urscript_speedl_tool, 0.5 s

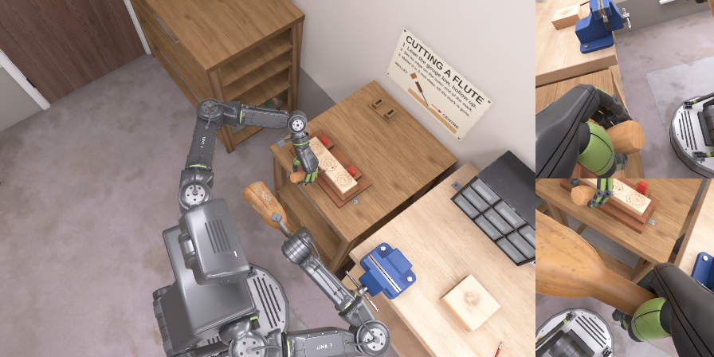R 40 1238 337, -42 91 -1, 72 34 61, 0, tips 13 50 118, 20 40 121, 5 35 117, -11 44 118, -27 46 108. L 79 1300 596, -31 92 -23, -71 -6 70, 30, tips -5 -23 121, 21 -65 124, 5 -70 125, -12 -74 122, -27 -68 109. Base. Camera 2278, -2 91 42, 100 2 0

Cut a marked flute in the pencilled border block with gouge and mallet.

speedl(in_tool([0.000, 0.000, 0.000, 0.00, 0.00, 0.00]), a=5) # right
rq_move(255) # right
set_thumb([0.000, 0.000, 0.000]) # right
set_index([0.000, 0.000, 0.000]) # right
set_middle([0.000, 0.000, 0.000]) # right
set_ring([0.000, 0.000, 0.000]) # right
set_little([0.000, 0.000, 0.000]) # right
speedl(in_tool([0.004, -0.005, -0.006, -0.01, -0.02, -0.15]), a=5) # left
rq_move(217) # left
set_thumb([0.000, 0.000, 0.000]) # left
set_index([0.000, 0.000, 0.000]) # left
set_middle([0.000, 0.000, 0.000]) # left
set_ring([0.000, 0.000, 0.000]) # left
set_little([0.000, 0.000, 0.000]) # left
set_base([0.000, 0.000, 0.000])
